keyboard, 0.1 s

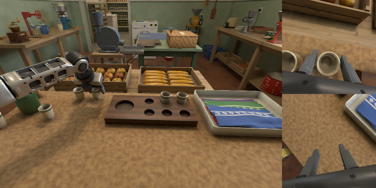R 343 233 167, -36 91 22, 54 0 84, 46. L -214 346 562, 4 86 50, 100 0 -9, 53. Base. Head 15 33. Camera 1166, 0 54 84, 100 0 0

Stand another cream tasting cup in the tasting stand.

L> x4
